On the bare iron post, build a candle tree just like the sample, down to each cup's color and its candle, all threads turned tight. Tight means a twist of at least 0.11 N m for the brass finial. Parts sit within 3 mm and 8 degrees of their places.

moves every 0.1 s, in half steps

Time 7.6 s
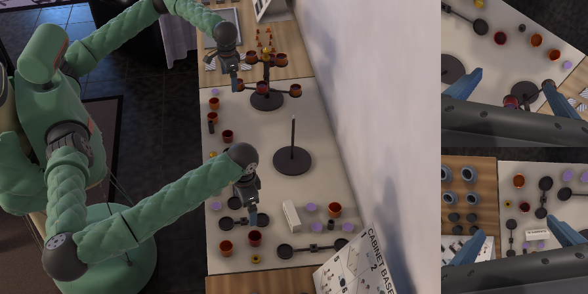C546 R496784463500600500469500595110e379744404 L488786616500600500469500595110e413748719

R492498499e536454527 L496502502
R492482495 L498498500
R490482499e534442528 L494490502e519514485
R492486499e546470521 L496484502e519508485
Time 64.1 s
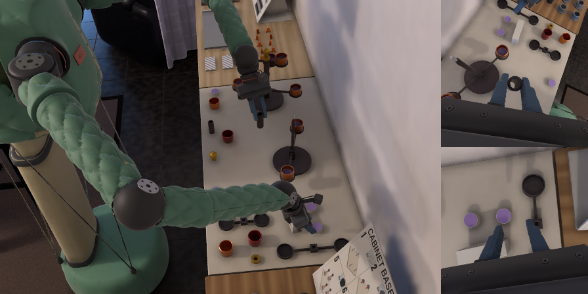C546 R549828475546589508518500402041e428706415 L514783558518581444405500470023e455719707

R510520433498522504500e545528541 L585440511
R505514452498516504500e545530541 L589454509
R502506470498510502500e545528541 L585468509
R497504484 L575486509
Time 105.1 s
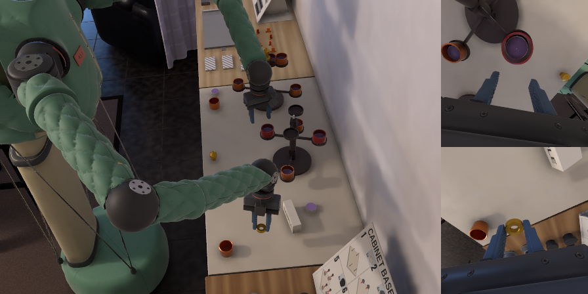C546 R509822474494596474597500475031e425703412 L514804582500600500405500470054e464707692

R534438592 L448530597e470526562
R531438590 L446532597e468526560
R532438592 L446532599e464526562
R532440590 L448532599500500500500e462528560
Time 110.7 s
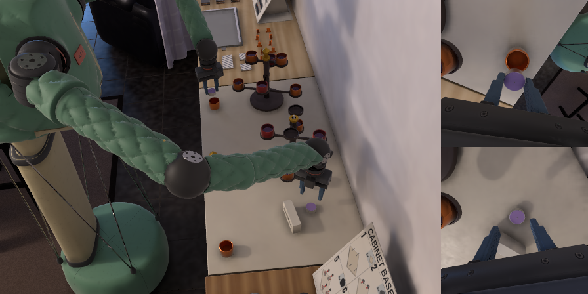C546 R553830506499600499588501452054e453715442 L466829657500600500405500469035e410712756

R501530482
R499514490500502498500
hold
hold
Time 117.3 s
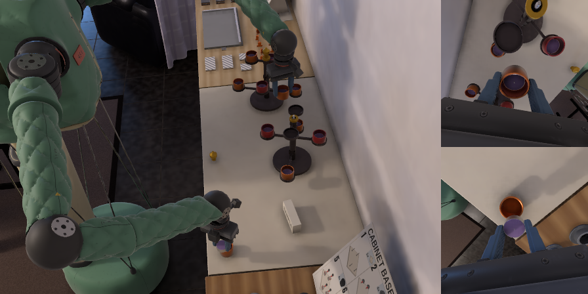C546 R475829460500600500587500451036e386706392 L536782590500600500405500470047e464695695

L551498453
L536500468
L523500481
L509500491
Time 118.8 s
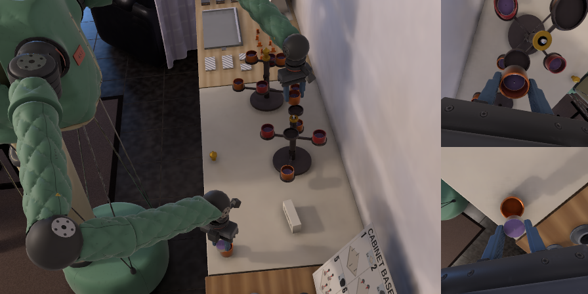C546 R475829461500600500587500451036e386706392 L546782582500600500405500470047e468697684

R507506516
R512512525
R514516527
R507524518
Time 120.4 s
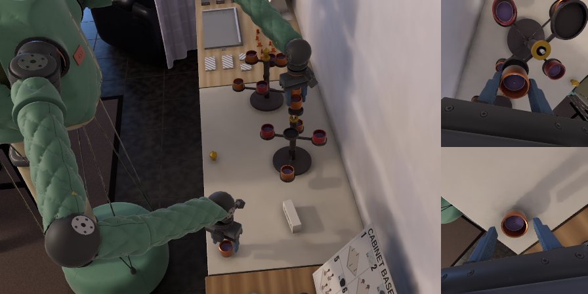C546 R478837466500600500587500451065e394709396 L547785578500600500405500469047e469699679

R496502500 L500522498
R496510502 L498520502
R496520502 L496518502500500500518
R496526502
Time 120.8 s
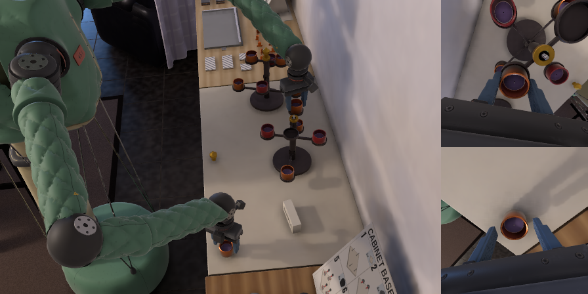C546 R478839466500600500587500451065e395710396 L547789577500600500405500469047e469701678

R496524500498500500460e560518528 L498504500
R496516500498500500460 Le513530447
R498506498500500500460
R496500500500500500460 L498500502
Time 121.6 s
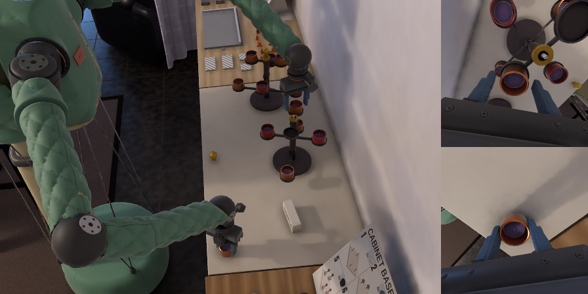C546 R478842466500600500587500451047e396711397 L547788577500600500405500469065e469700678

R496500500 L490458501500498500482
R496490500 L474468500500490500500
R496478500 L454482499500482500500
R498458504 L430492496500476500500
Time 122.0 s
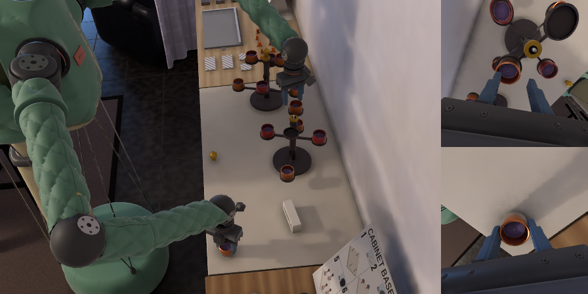C546 R478840466500600500587500451047e395710396 L542781577500600500407500463047e468696682

R503444510e537504518 L414496495500470500500e502516492
R516438529e553494523 L403502494500464500500e504516496
R533436546e576496533 L399504494500462500500
R546434563e593500543 L397516492500460502500
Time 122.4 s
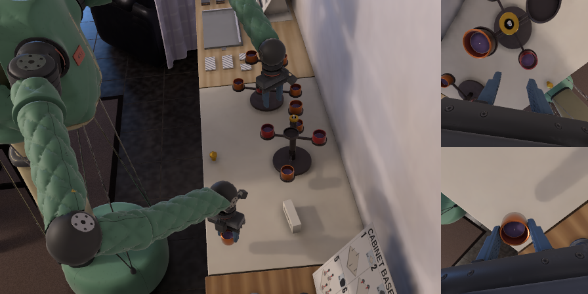C546 R482828471500600500587500451047e396707396 L523781576501600500419501442047e466693688

R552436571e603500550 L403526492500460502500
R555436575 L407538492500460502500
R555436575 L411546493500460500500
R553436575 L414556495500460500500
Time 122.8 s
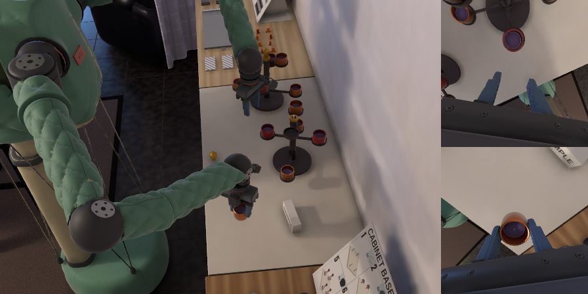C546 R494814486500600500587500451047e408704402 L505788574500600500439500421047e465696691

R551436575 L418564495500462500500
R553436575e604492568 L424572495500462502500
R555436577 L424580495500460502500
R557436575 L426582495500460500500e501574482
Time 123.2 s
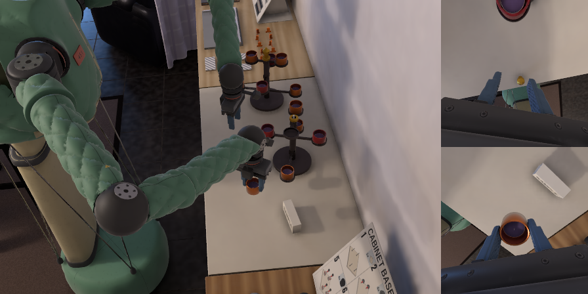C546 R505801501500600500587500451047e422701410 L489802573500600500463500407047e464706692

R554438573 L430580496500460500500e501568478
R555436577 L428578494500462500500e497574482
R555440579 L432576494500464500500e495578482
R557448581 L440566496500470500500e493570486
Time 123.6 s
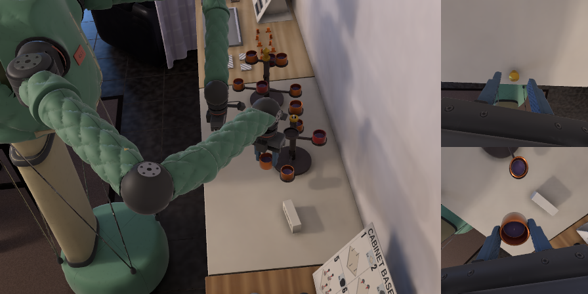C546 R517789516500600500587500451047e435696420 L475818572500600500490500401047e463718690

R561456584 L452554497500474500500e493562484
R561472582 L466536498500482500500e495544486
R559484581 L474526500500488500500
R550494569 L486512501500494500500
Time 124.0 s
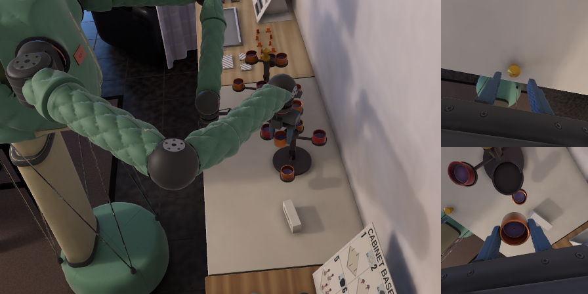C546 R529782531500600500587500451047e449694435 L468826571500600500503500400047e462725689

R537498556
R527498540
R516498527
R507500514
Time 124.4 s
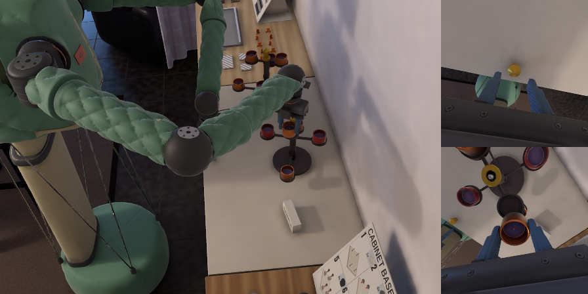C546 R537782542500600500587500451047e455694443 L467827571500600500505500400047e462725689

L496502500
hold
hold
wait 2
R498498504
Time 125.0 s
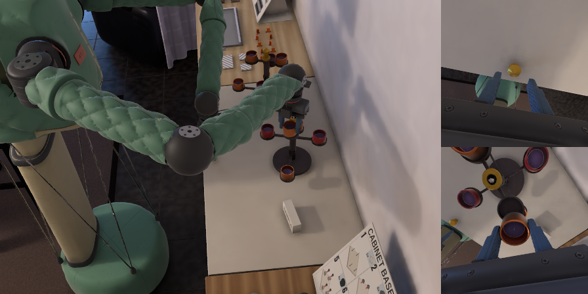C546 R538782542500600500587500451047e456695444 L467827571499600500505500400047e462726689

hold
R498498504
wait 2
R501502512 L496510502
R503508520 L494522502
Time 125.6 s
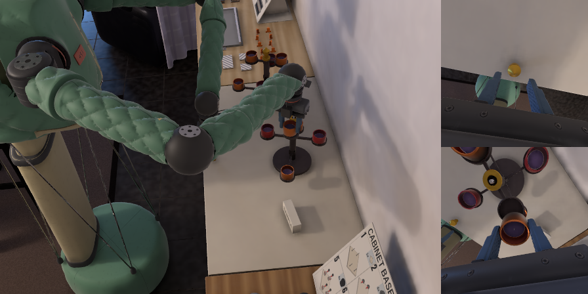C546 R538782543500600500587500451047e456695445 L467828571500600500505500400047e462726689

R508516526 L494534502
R507520522 L496542502
R503522516 L498546502
R500522508 L498544500
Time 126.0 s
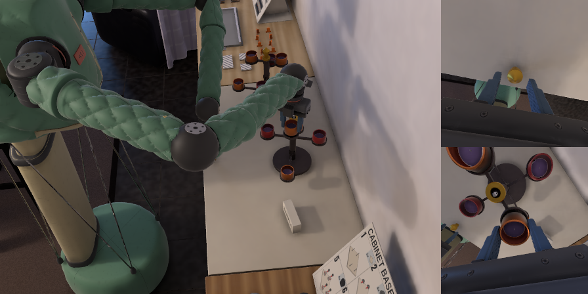C546 R540786547500600500587500451047e459697449 L467836572499600500505500400047e461731688

R498522502 L496534500e499526482
R496518500498500500518 L496526500500500498460
R496510500 L496514500500500498460
L496506500500500500460
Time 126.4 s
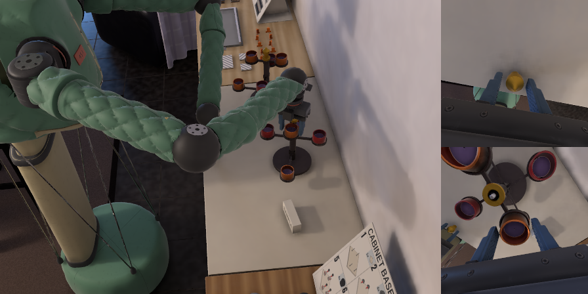C546 R540790547500600500587500451065e459698449 L467841571500600500505500400032e461734687

L496502502500500500468
hold
hold
hold
R498492502
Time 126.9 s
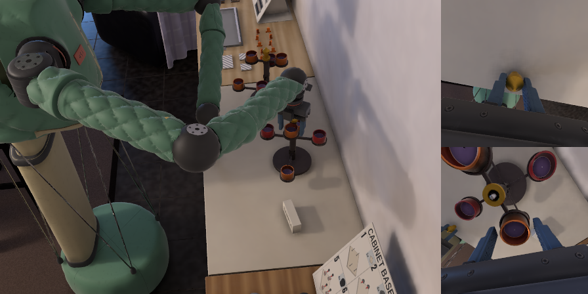C546 R540790547500600500587500451065e459698449 L467841571500600499505499400029e461734687

R498480502e520512537 L498500500
R498466500e520506535 L498490500
R496460496500500500540e518504531 L496478500
R489466485500502500540e513508521 L498462500
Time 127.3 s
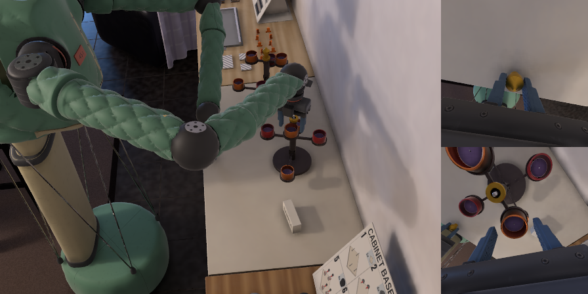C546 R540785547500600500587500452065e459695448 L467840571500600500505500400029e461733687

R484474469500502500537 L506442500500496500500
R475492449500500500500 L522434499502486500500
R472494434 L544424495502476500500e508470498
R465500418 L558424492500468500500e509468491
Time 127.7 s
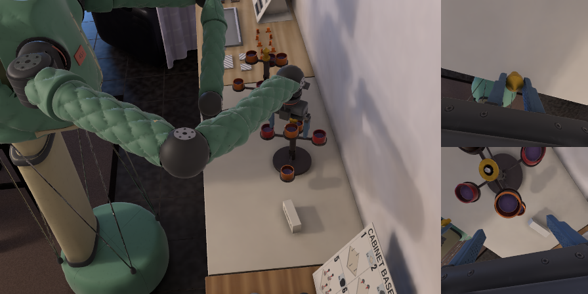C546 R535781537500600500587500451110e452693439 L472826571500600500514500401029e462725689

R460502410 L566424492500464500500
R456502404 L570422494500462500500
R458498406 L568424494500462500500
R460500408 L572422494500462500500
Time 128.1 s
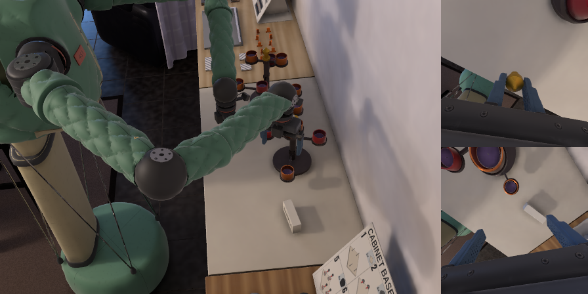C546 R527781517500600500587500451110e439693424 L487810569500600500540500408029e464717689

R463500416 L570426494500462500500
R466500430e489514489 L570426494500462500500
R473500446e500510500 L570426494500462500500e510498473
R482500463 L570424492500462498500e517482457
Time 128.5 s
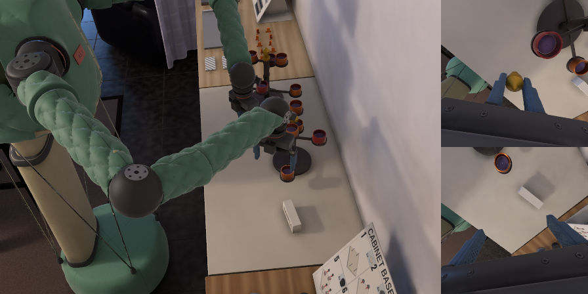C546 R521781503500600500587500451110e428693414 L500796568499600500561500421029e465711688

R486500475 L570426494502462498500e519474453
R493496488 L572422492500462498500
R494502496 L570434492500462500500
L574444492500462500500
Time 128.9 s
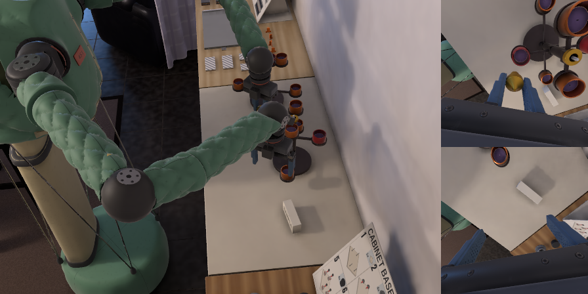C546 R519781498500600500587500451110e425693412 L517779566500600500582500443029e467702684

L578458491500462500500
L578482491500464500500
L576500491500468498500
L568514494500472498500
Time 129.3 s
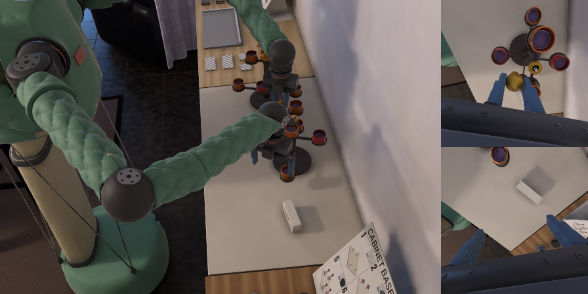C546 R519781498500600500587500451110e425693412 L532774564499600500593501463029e470701676

L554518495500478498500
L538516498500484498500
L524512499500488498500
L512506501
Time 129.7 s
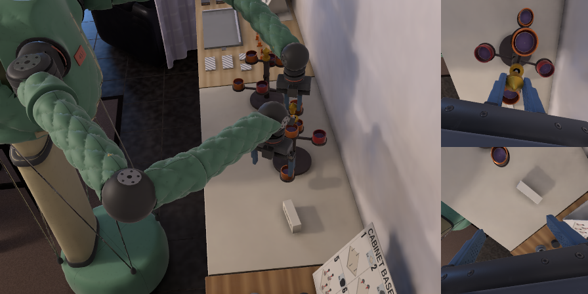C546 R519781498500600500587500451110e425693412 L543777563500600500598500478029e471703671

hold
L498498500
hold
L498500498
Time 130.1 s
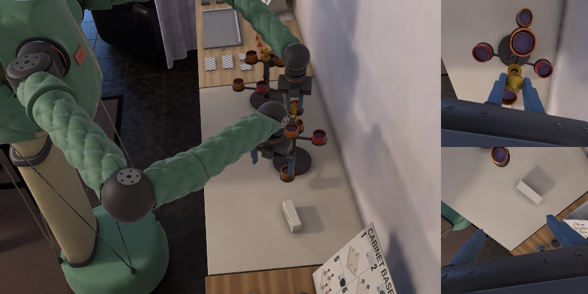C546 R519781498500600500587500451110e425693412 L543778563500600500598500479029e471703670

L498506496
L498512496
L498514498
L498514500
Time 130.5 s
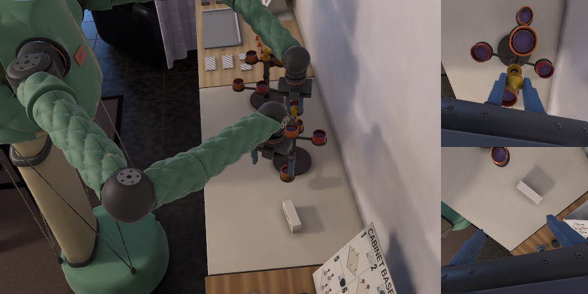C546 R519781498500600500587500451110e425693412 L544780562500600500598500479029e471704670

L498512500
L498514500
hold
hold
R498500500
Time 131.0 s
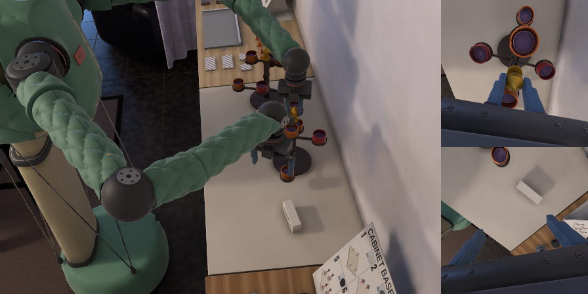C546 R519781499500600500587500451110e425693412 L543782562500600500598500479029e471705669

hold
L498504498500508500500
L498504498500544500500
L498504498500586500500
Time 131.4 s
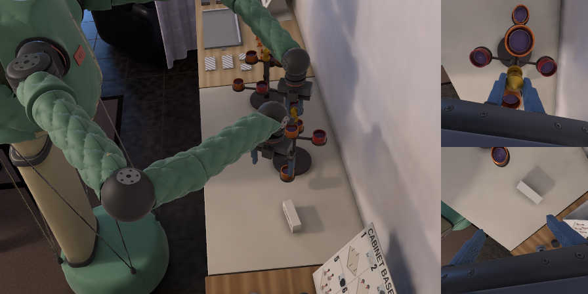C546 R519781498500600500587500451110e425693412 L543782562500600500595500467029e471705669

L498504498500608500500
L498504498500614500500
L498504500500616500500
L498504500500614502500
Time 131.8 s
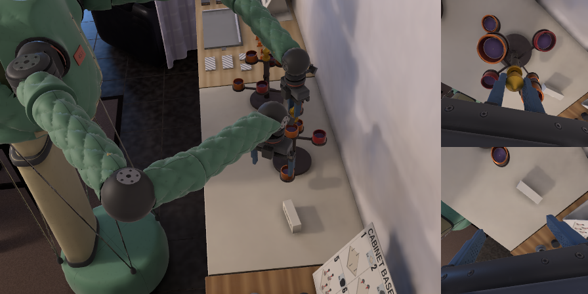C546 R519781498500600500587500451110e425693412 L543782562500600500535500406029e471705669

L498504500500612502500
L498504500500614500500
L498504500500614500500
L498504500500616500500
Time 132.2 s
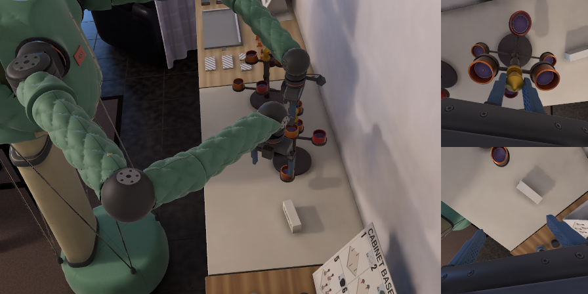C546 R519781498500600500587500451110e425693412 L543782562500600501457500410029e471704669

L498502500498616500500
L498502500498614500500e507524453
L498502500500616500500
L498502500500616500500
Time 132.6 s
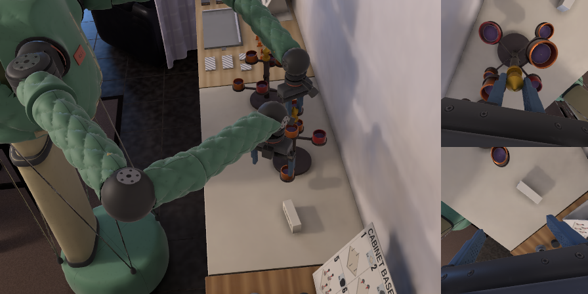C546 R519781498500600500587500451110e425693412 L543782562500600500408500460029e471703669

L498502500500614500500
L498502500500614500500
L498502500500612500500
L498502500500612500500
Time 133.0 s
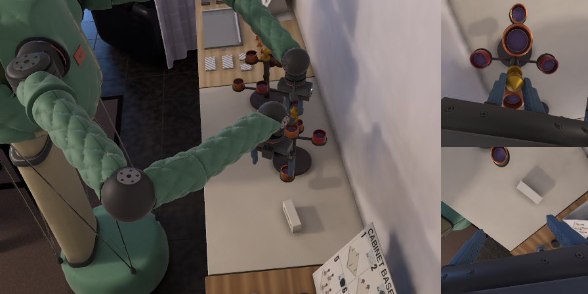C546 R519781498500600500587500451110e425693412 L543782562500600500412500548029e471703669

L498502500500614502500
L500502500500612502500
L500502500500612500500
L500502500500614500500
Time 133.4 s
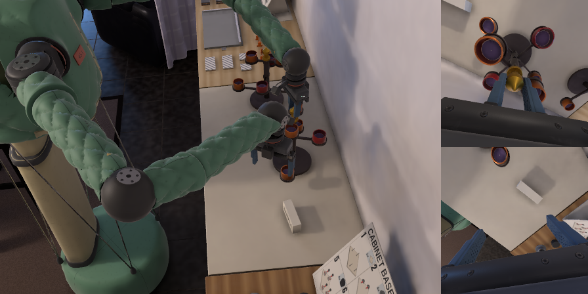C546 R519781498500600500587500451110e425693412 L544782562500600500474500597029e471703669

L500502500500614500500
L500502500500614500500
L500502500500614500500
L500502498500608500513
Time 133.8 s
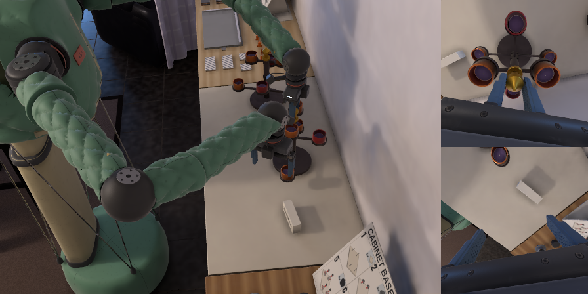C546 R519781498500600500587500451110e425693412 L544782562500600500543500590029e471703669

L500502498500582500500
L500502500500550500500
L498500502500524500500
L496498502
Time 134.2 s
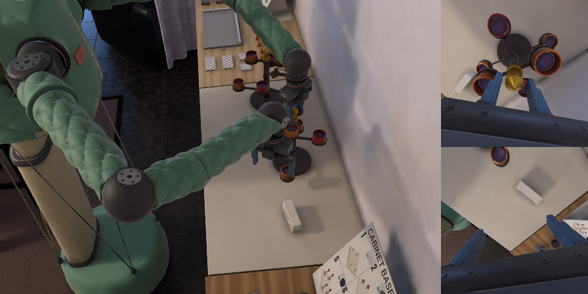C546 R520781498500600500587500451110e425693412 L544782562499600500577500564042e471703668

hold
hold
hold
hold
hold
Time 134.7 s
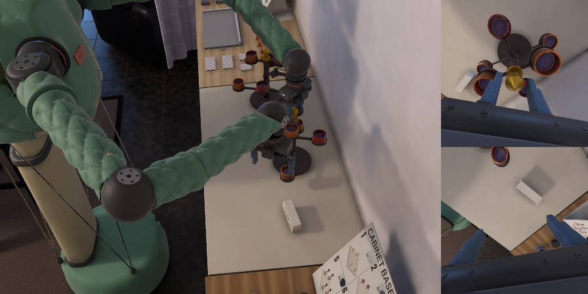C546 R519781498500600500587500451110e425693412 L544782562499600500577500564042e471703669

hold
hold
L498498500
hold
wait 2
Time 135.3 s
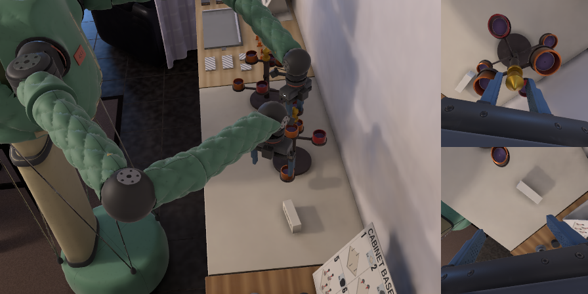C546 R519781498500600500587500451110e425693412 L544782562499600500576500564042e471703669

L498500500500454498500
L498500500500410498500
L498500502500390500500e507526451
L498500502500386500500
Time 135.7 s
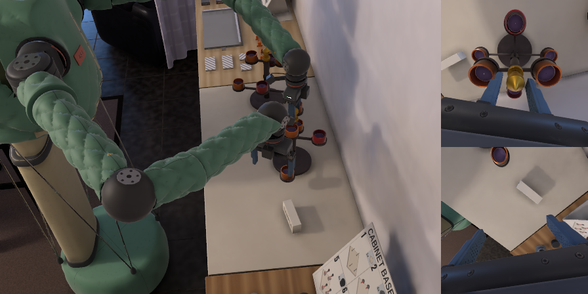C546 R519781498500600500587500451110e425693412 L544782562500600500545500589042e471703669

L498500500500386500500
L498500500500388500500
L498500502500388500500
L498498502500388498500
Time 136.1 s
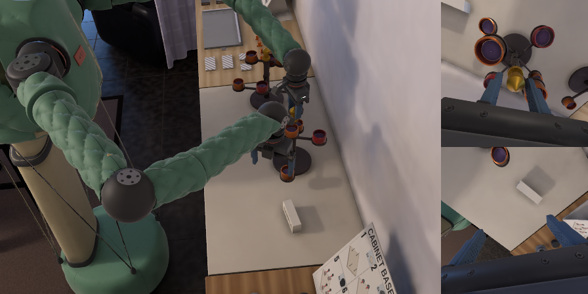C546 R519781498500600500587500451110e425693412 L544782562499600500457499590042e471703669

L498500500500384498500
L498500500500388500500
L498500500500388500500
L498500500500386500500
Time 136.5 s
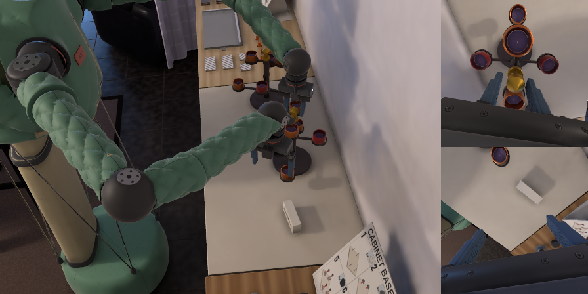C546 R519781498500600500587500451110e425693412 L544782562500600500405500531042e471703669

L498500500500386498500
L498500502500388498500
L498500502500386500500
L498500500500386500500e507526449
